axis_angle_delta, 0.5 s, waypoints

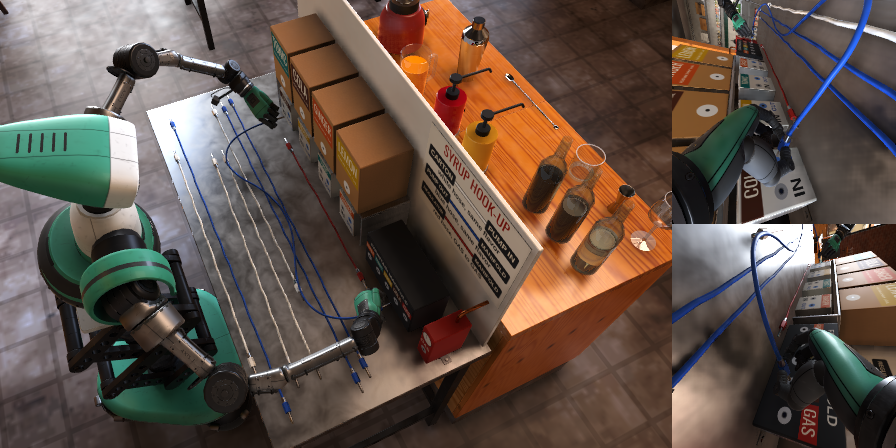R 614 -378 847, 62 3 -78, -2 100 3, 3, tips 18 34 107, 20 59 108, 6 46 62, -10 44 55, -22 42 50. L 612 388 853, 60 -5 -80, 3 100 -4, 3, tips 18 -34 107, 19 -59 107, 6 -46 62, -10 -43 55, -22 -42 50. Base. Camera 249 -898 2192, 23 51 -83, 91 -42 0

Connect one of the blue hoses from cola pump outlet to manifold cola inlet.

right position: 0.6 0.0 0.1; gripper: 0.0; thumb: 0.1 1.1 -0.5; index: 0.1 -1.0 -0.6; middle: 0.0 0.0 0.0; ring: 0.0 0.0 0.0; little: 0.0 0.0 0.0
left position: 0.7 0.1 0.1; rotation: 0.29 -0.71 0.65 0.3; gripper: 0.0; thumb: 0.1 -1.1 -0.6; index: 0.1 1.0 -0.6; middle: 0.0 0.0 -0.1; ring: 0.0 0.0 0.0; little: 0.0 0.0 0.0
base: 0.0 0.0 0.0
